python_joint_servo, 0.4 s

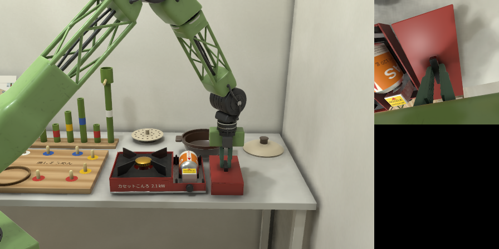R joints 13 43 105 0 32 -55, 827 -182 51, 1 0 -100, 66 -75 1, 13. Torso joints 561. Base. Camera -173 -912 668, 69 63 -35, 67 -74 1
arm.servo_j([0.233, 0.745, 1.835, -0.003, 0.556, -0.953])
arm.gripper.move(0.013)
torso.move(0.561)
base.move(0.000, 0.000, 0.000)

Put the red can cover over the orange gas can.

arm.servo_j([0.224, 0.665, 1.827, -0.003, 0.643, -0.953])
arm.gripper.move(0.000)
